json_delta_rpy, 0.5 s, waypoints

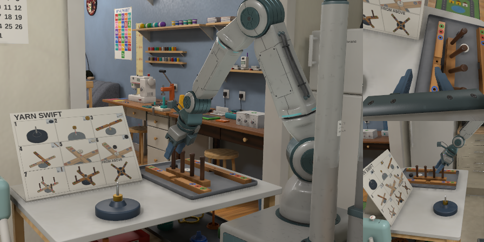R 559 51 975, 58 -5 -82, 15 -98 16, 48. Camera -580 978 1310, 75 -64 -15, -64 -76 1

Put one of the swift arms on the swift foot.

{"arm": {"position": {"x": 17.2, "y": -52.0, "z": -8.0}, "rotation": {"roll": -3.4, "pitch": -2.0, "yaw": -13.1}}}
